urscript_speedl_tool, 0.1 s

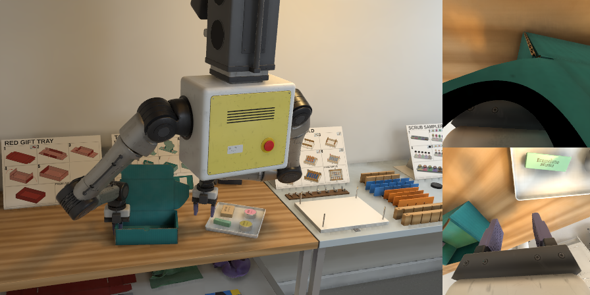R -23 891 1670, 0 100 0, 99 0 -14, 56. L -361 962 1618, 0 100 0, 99 0 12, 9. Base. Camera 985, 2 34 94, 100 -5 0

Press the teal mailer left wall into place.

speedl(in_tool([0.241, 0.103, 0.030, 0.00, 0.00, 0.00]), a=5) # right
rq_move(90) # right
speedl(in_tool([0.023, 0.093, -0.001, 0.01, -0.01, -0.67]), a=5) # left
rq_move(239) # left
set_base([0.000, 0.000, 0.00])
